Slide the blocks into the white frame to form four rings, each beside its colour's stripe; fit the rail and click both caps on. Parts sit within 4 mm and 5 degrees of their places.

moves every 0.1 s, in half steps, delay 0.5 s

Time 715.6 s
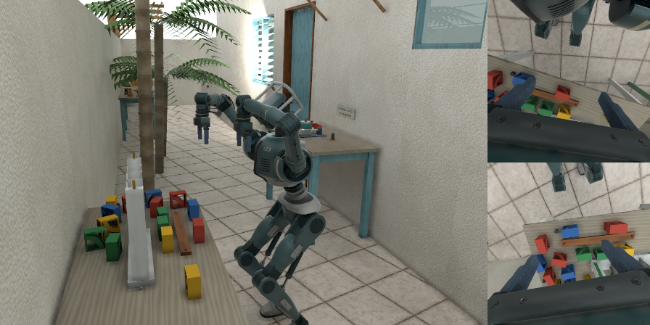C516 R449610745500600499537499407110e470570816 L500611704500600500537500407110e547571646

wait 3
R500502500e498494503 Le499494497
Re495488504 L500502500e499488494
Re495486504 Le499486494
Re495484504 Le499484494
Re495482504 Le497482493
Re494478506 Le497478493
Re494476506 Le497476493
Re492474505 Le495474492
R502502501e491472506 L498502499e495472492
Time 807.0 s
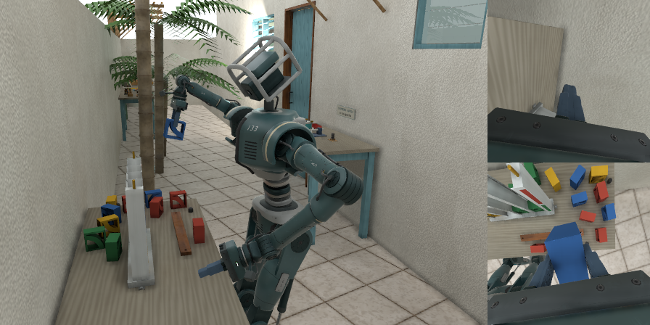C516 R412588729478597490458500591048e483574754 L476659511407535484466406494000e579585504

B471481579
B471481579
B471482579
B472483577
B474484573
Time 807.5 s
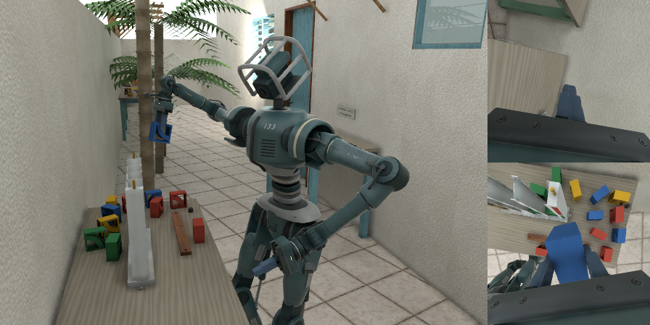C516 R399588707481597484435500576048e459574750 L519659514415534460469406485000e621585537

B475484568
B477485563
B479487557
B481489550
B484491542
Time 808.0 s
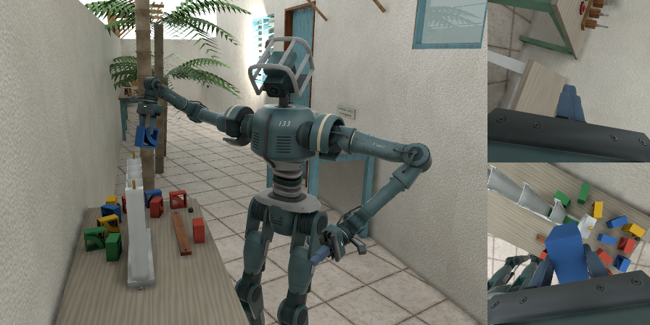C516 R391588679487597479415500553048e436574739 L564659532431534436475406476000e654585583

B488493534
B491495525
B494497516
B497499507
B498497508
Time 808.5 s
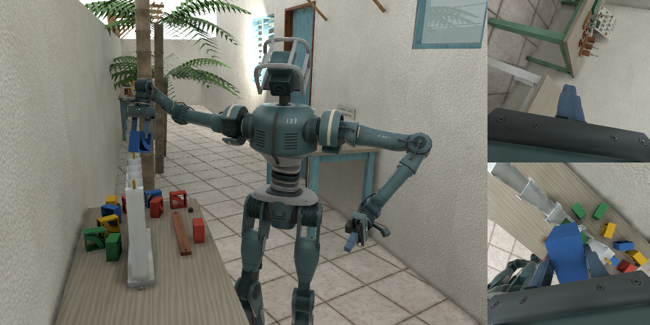C516 R391588658492597477406500533048e423574728 L592659553447534422481406471000e668585620

B496493518
R500498500 B492487533
B488481546
B485477557
B484474565
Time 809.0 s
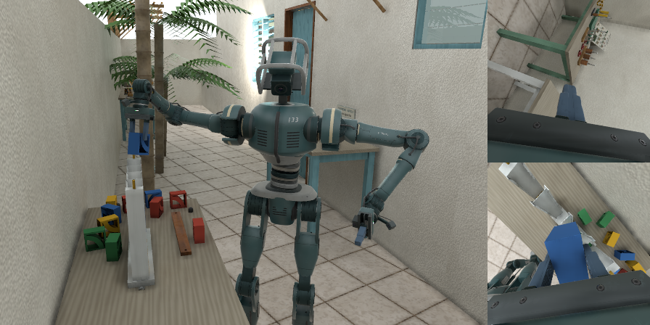C516 R392588652493597476404500526048e419574724 L600659561453534419483406470000e670585631

B484472570
B483471571
B483472570
B484473566
B486476559
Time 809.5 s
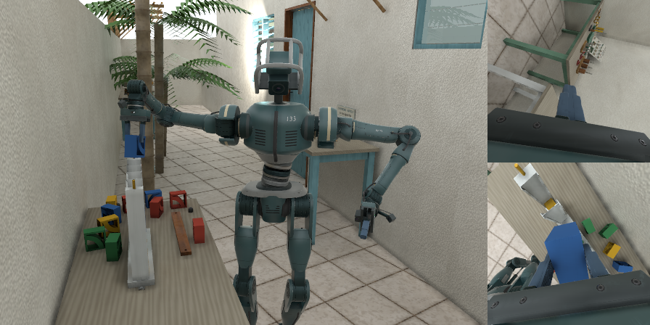C516 R391588635497597475401500510048e405574708 L611659579466534412488406468000e669585664

B489481548
B491486536
B494491523
B498496510
hold
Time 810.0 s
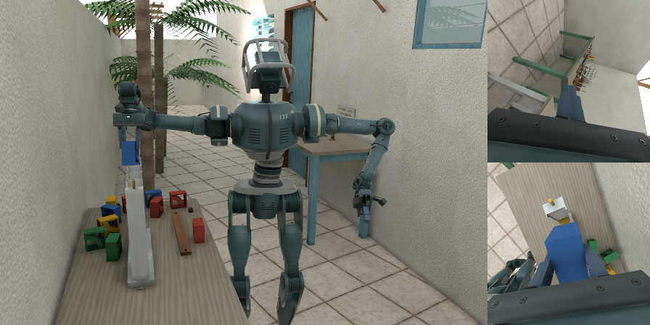C516 R395588608504597476401500484048e389574683 L622659612491534407497406466000e656585708

hold
hold
hold
hold
hold
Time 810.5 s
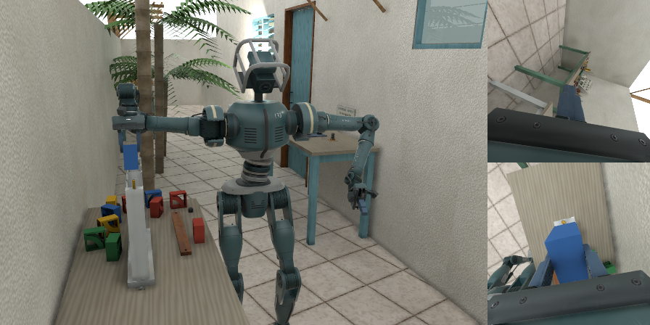C516 R399588598506597476403500474048e386574674 L624659625500534406500406466000e650585720

R478500519502502501500e502486527
R453506541504506500500e505474560
R429514564507516500500e512456581
R417522575512524503500e522440585
R413536577515528502500e523452572
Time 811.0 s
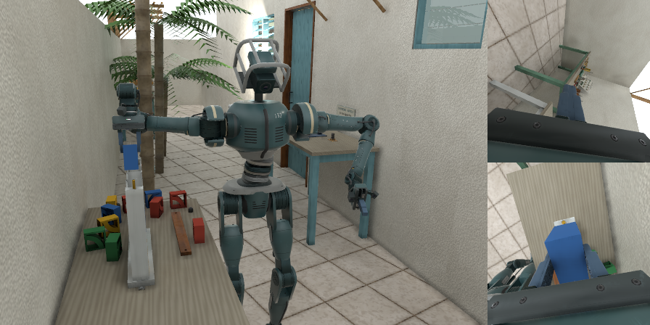C516 R399588598506597476403500474048e386574675 L625659624500534406500406466000e650585720

R419552572515528502500e519476552
R430574562516530501500e512494536
R442590553516530501500e506504520
R461600539514526500500
R477602525513524499500
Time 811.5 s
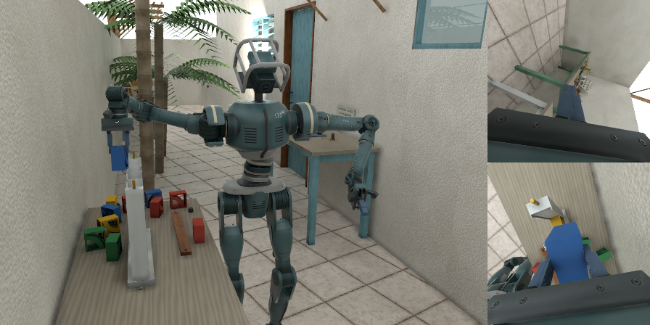C516 R380594615502599484400501491048e390563694 L625659624500534406500406466000e650585720

R489582514510516499500
R498556506
R501526503
R502504501500500500500
hold
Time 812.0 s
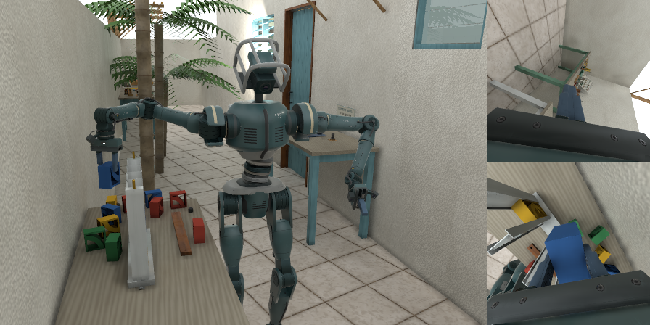C516 R365620627500600498401500517048e392563699 L624659624500534406500406466000e650585720

R501496498
hold
Re500488496
Re504470493
Re506460490
Re508460488
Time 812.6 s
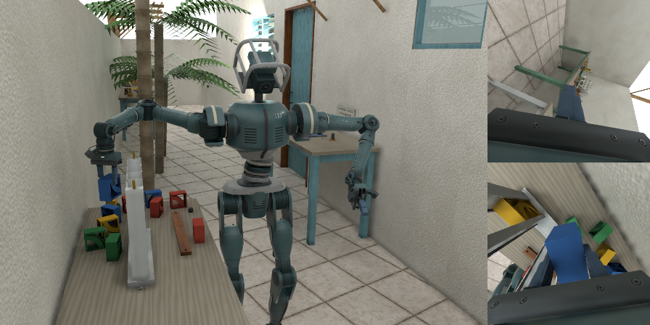C516 R365628628500600500402500520048e391564698 L625659624500534406500406466000e650585720

Re509460486
hold
hold
hold
R503468499501498498500
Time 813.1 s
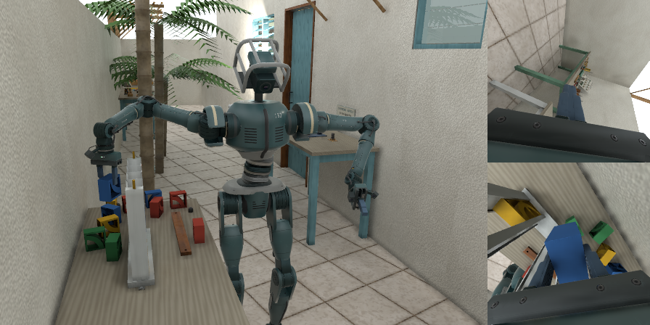C516 R365628628500600500402500520048e392557696 L624659624500534406500406466000e650585720

R507436497501494498500
R515408488500486500500
R527394477502476501500
R544396461502472501500
R559408448500470500500
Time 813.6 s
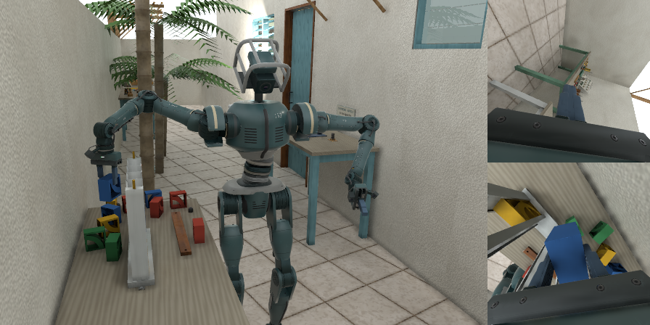C516 R365628628500600500402500520048e393553695 L624659624500534406500406466000e650585720

R573426437498470499500
R580444430498470499500
R585460426500472500500
R584472428500476500500
R567482443498484499500
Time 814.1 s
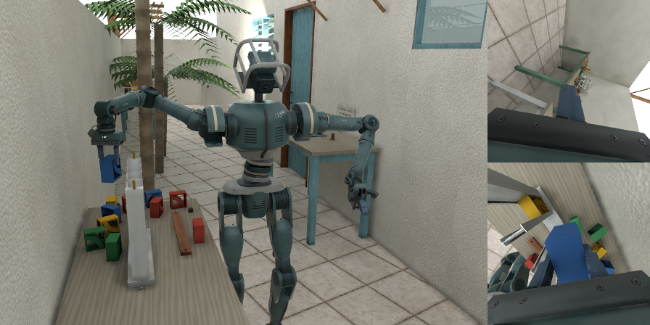C516 R373602621500600501400500501048e395547691 L625659624500534406500406466000e650585720

R546488461498492499500
R523494482e496510476
R506496494
hold
R500496500
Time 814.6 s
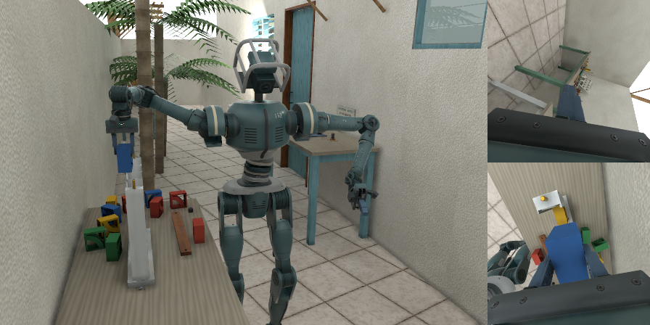C516 R395590602500600501403500475048e393548675 L625659624500535406500406465000e650585720

R502502501
R504520498
R505540496
R504548498
R502544501
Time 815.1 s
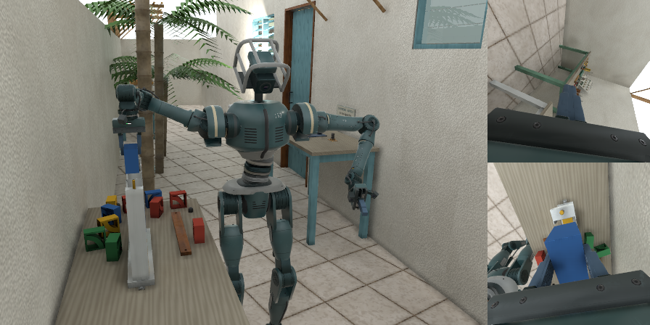C516 R399589599500600500404500473048e392549672 L624659624500534406500406466000e650585720

R501538503
R499532502503502499500
R500530500
R502534501500500500500
R502548501
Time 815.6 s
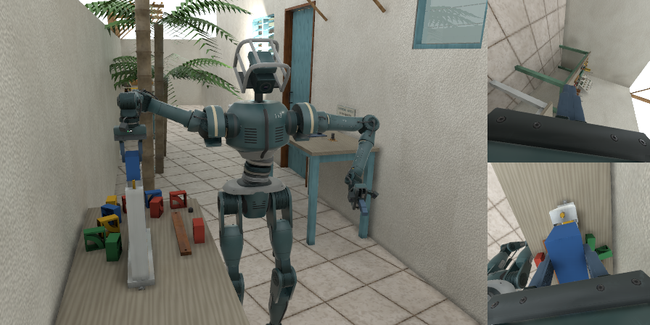C516 R400599598500600500404500473048e391551672 L624659624500535406500406465000e650585720

R502562501
R502576501
R502582501
R502584501
R502584501
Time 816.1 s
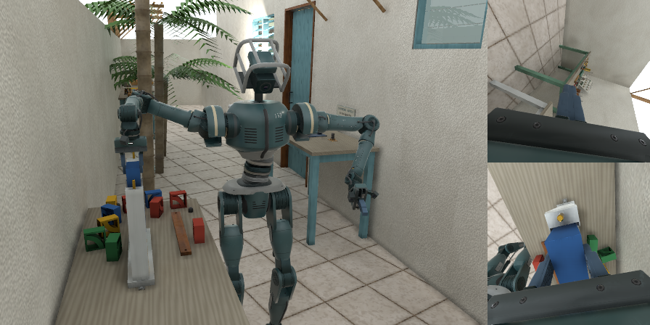C516 R400609598500600501403501474048e391552672 L625659624500534406500406466000e650585720

R502578501
R501568503
R501552503
R502536501501500498516
R502516501
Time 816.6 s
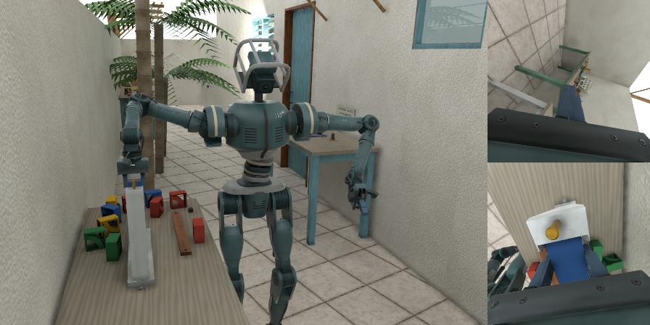C516 R400632598500600501403500474048e390556668 L625659624500534406500406466000e650585720

hold
hold
hold
hold
R500478500
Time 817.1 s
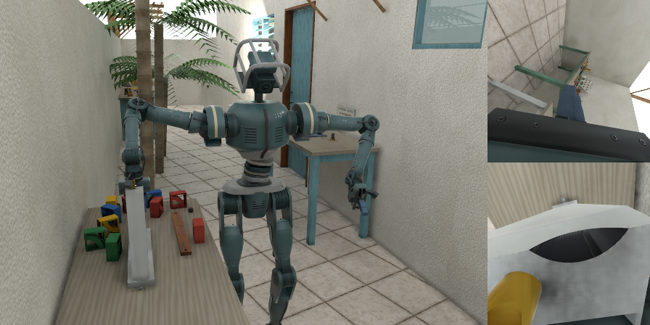C516 R400648598501600501403501474056e389560664 L625659624500534406500406466000e650585720

R500450500
R500422500
R498400499e503480528
R499388497e503484525
R499390497500500500500e504484519
R498412499e504488509
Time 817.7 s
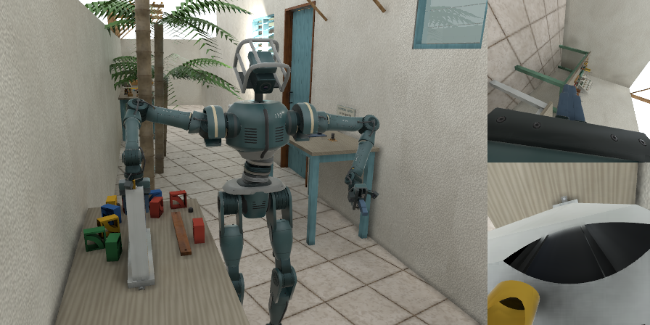C516 R400644598501600501403501474064e389558666 L625659624500534406500406466000e650585720

R500440500
R500470500
hold
hold
hold
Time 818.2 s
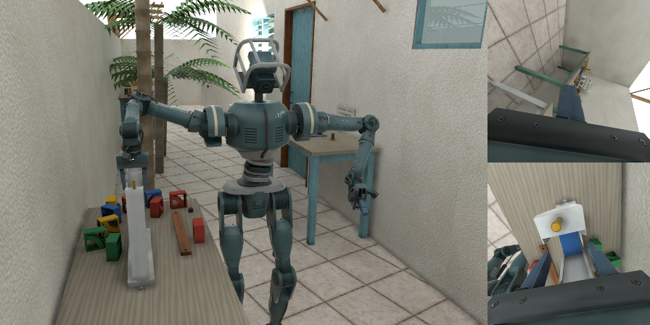C516 R400617598501600501403501474064e391553672 L625659624500534406500406466000e650585720

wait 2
Re508478498
Re518454497
Re527442496
Re529442492
Re533442490
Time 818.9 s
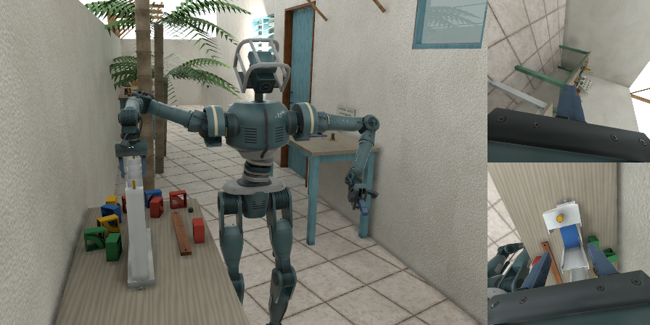C516 R400611598501600501403501474064e391553672 L625659624500534406500406466000e650585720

Re535444486
Re538446484
Re540450482
Re527468487
hold
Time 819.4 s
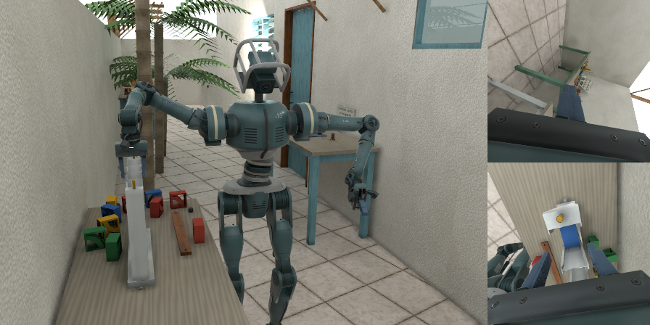C516 R400611598501600501403501474064e398538670 L625659624500534406500406466000e650585720

hold
R477500521500508500500
R454502542500520500500
R441502552500542500500
R437504555499562502500e504494535
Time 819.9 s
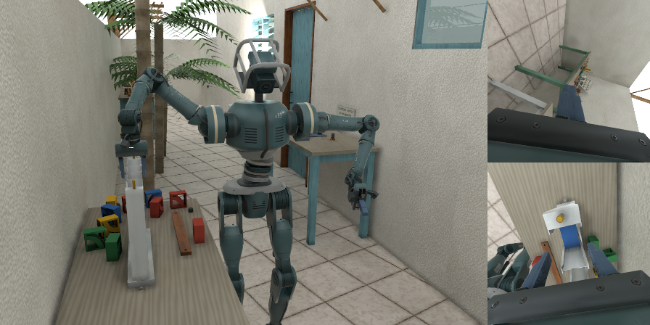C516 R400611598501600501404501474064e405528667 L625659624500534406500406466000e650585720

R446508548501570503500e500500531
R454510542502572501500
R458512537500572500500
R459514535499572502500
R460518536501572503500
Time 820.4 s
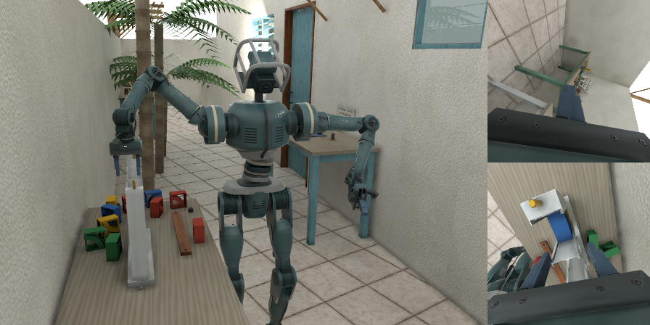C516 R390611607501600500400501497064e406527675 L625659624500534406500406466000e650585720

R461520535502570501500
R460522534502570501500
R462524533499572502500
R464526531499572502500
R464528531501572503500
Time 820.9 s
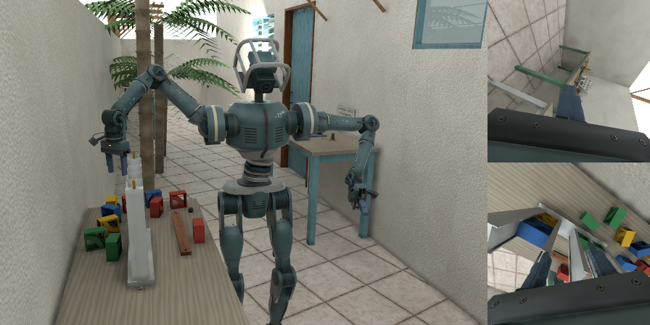C516 R377615618501600500421501562064e408525677 L625659624500534406500406466000e650585720

R465532532502572501500
R466534531500572500500
R468536527499570502500
R468538527501570503500
R471540527502572501500
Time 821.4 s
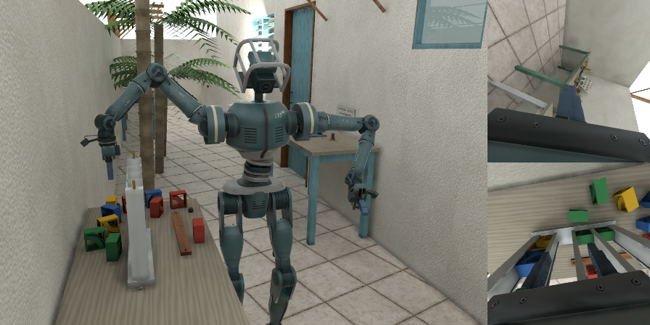C516 R366622627501600499479501598064e408525673 L625659624500534406500406466000e650585720

R472542525502572501500
R473542523500572500500
R476544523499572502500
R476546523501572503500
R477546521502572501500
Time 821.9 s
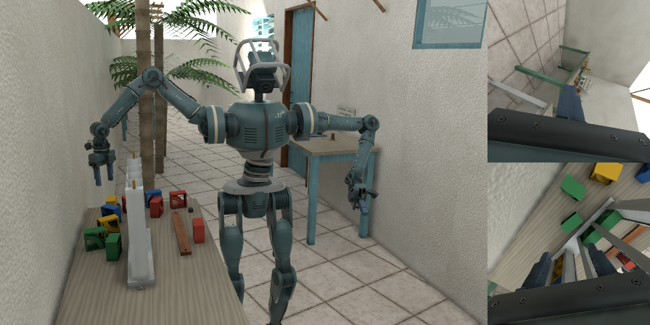C516 R357632635500600500546500589064e405529666 L625659624500534406500406466000e650585720

R478548519500570500500
R478548519499570502500
R478548519501572503500
R478548519502572501500
R481550519500572500500
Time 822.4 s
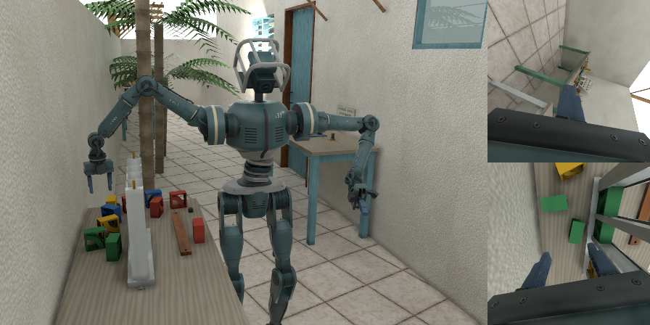C516 R350644641500600500593500538064e400537659 L625659624500534406500406466000e650585720

R481550519499572502500
R478548519501572503500
R475552520502572501500
R472564525500568500500
R468574527499562502500
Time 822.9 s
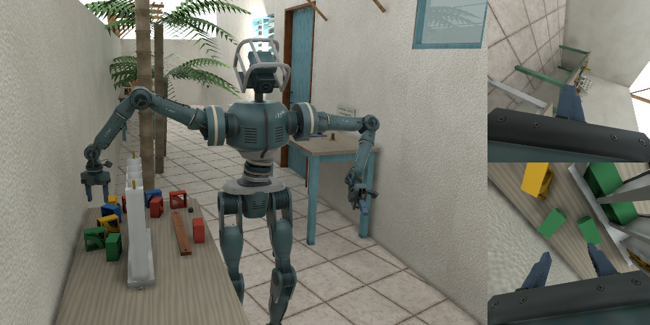C516 R344658646500600500596500470064e395550654 L625659624500534406500406466000e650585720

R471568527501542503500
R478552519499520502500
R488528511500508500500
hold
hold
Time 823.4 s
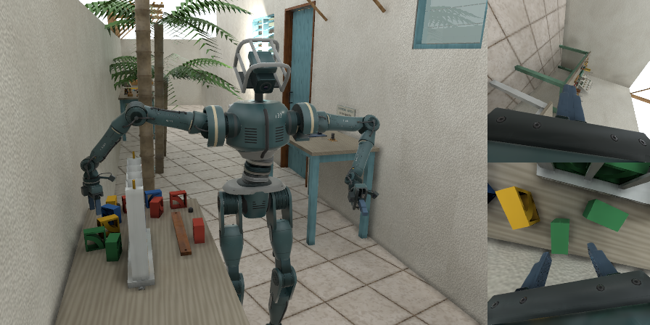C516 R337674653501600500556500417064e390568653 L625659624500534406500406466000e650585720

R501500498
R501504498
R499526497
R500550496
R502556497
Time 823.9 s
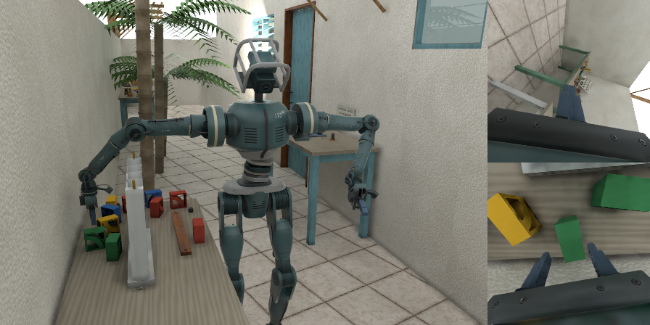C516 R333683656500600500542500409064e389578655 L625659624500534406500406466000e650585720

R499548497
R498540499499500502500
R500536500499500502460
R500522500500500500460
R500508500500500500460
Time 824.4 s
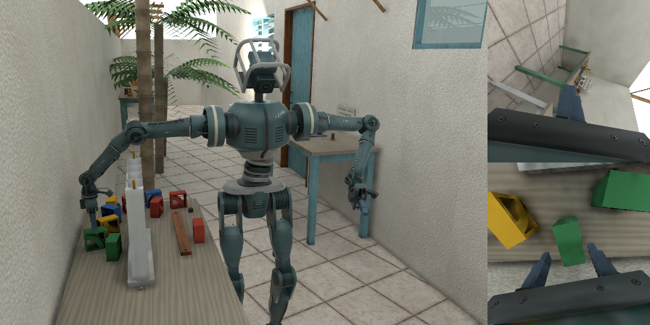C516 R333690655501600501543500410064e389586657 L625659624500534406500406466000e650585720

R500498500500500500460
R502500501500500500490
R500498500500500500490
R500500500500500500490
hold
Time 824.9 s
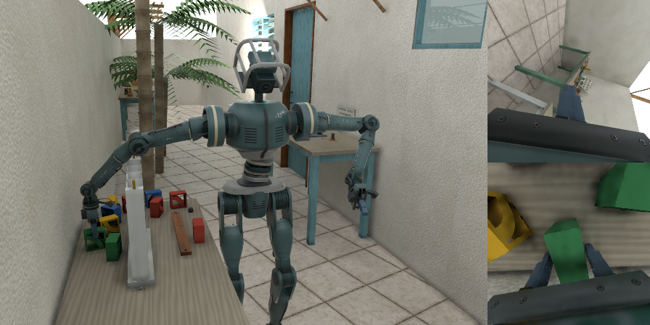C516 R333699655500600500543500410048e390595659 L625659624500534406500406466000e650585720

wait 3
R500476500
R500448500
R497410498
R500384500
R500370500
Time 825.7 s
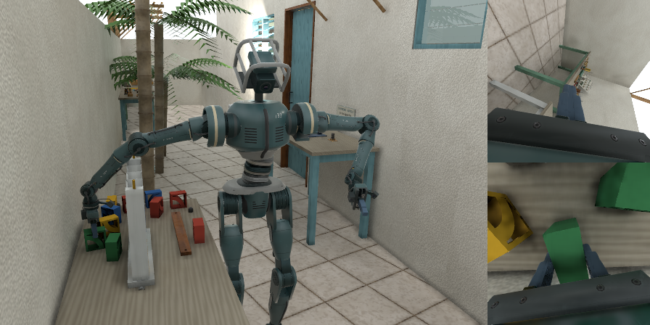C516 R333699655500600500542500409048e390594659 L625659624500534406500406466000e650585720

R500368500
R500368500e523400491
R500368500
R500368500
R499368497
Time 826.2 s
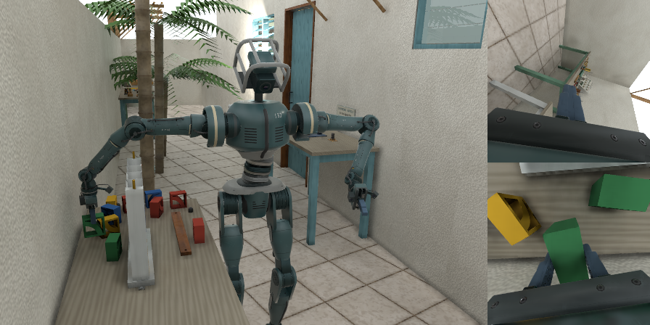C516 R333675655500600500543500410048e390570653 L625659624500534406500406466000e650585720

R499370497
R500370500
R500370500
R498370499
R498372499
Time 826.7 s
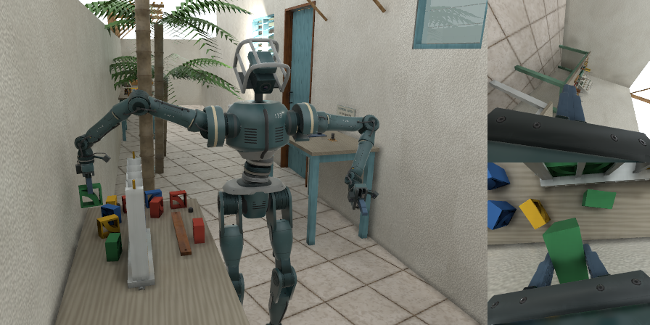C516 R333640655500600500543500410048e398546651 L625659624500534406500406466000e650585720

R500380500
R501404498
R501434498
R500466500
hold
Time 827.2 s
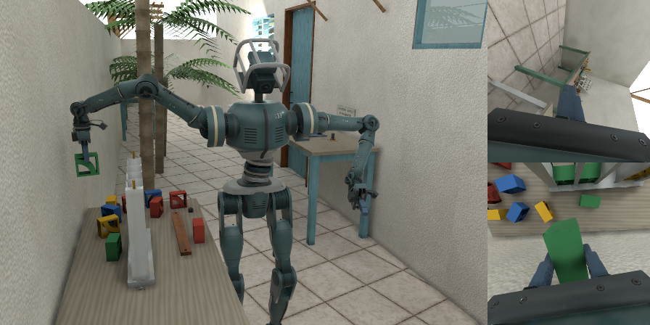C516 R333605655500600500543500410048e406532651 L625659624500534406500406466000e650585720

hold
hold
hold
hold
B499501496
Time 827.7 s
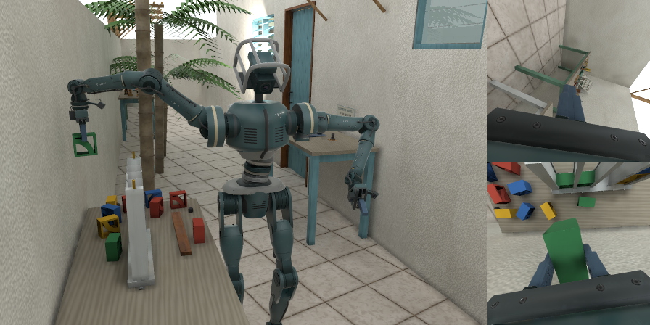C516 R333589655500600500543500410048e409529653 L624659624500534406500406466000e650585720

B496504486
B491509472
B486514458
B483518447
B481521438
B479522432
B478523429
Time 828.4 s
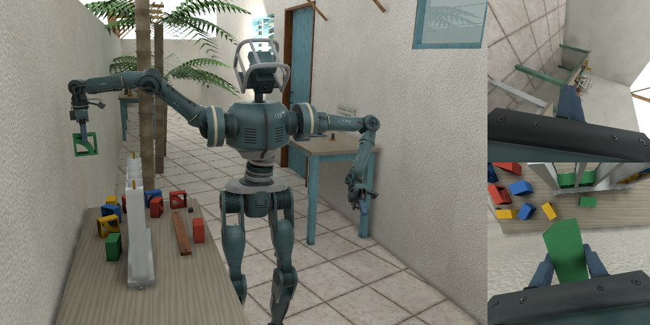C516 R333590661500600501541501409048e408529660 L623659622497535406499406465000e652585717

B478523429
B479522433
B482520440
B485517449
B488512461
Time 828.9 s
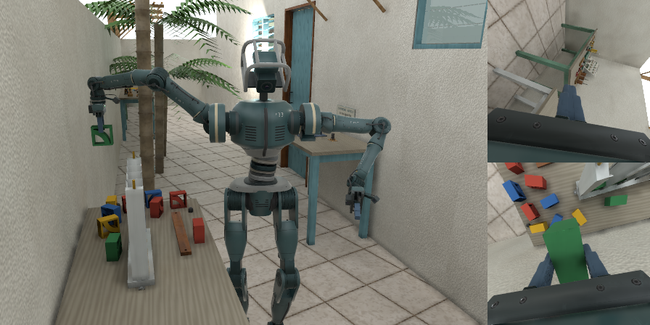C516 R336590709500600500522500402048e409529691 L613659614479535409492406466000e659585701

B492508475
B497503489
B500498492
B501493482
B500489467
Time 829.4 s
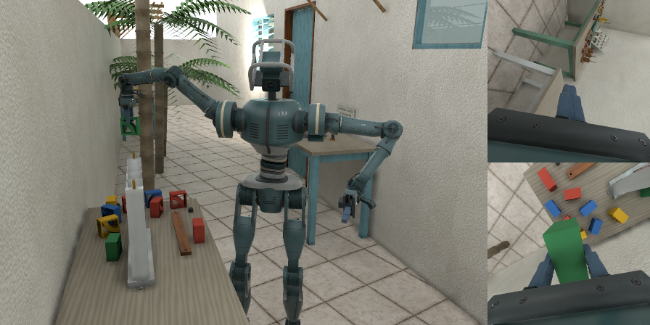C516 R354589769500600500496500400048e420529734 L597659605456534417484406470000e664585677

B500486453
B500483443
B500480435
B499478430
B499478429
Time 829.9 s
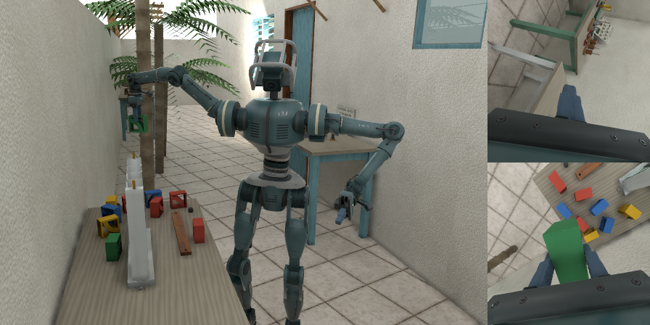C516 R357589783500600501489501401048e420529744 L588659603450535420482406470000e659585669

B500478431
B500480436
B500483444
B500486454
B500490467
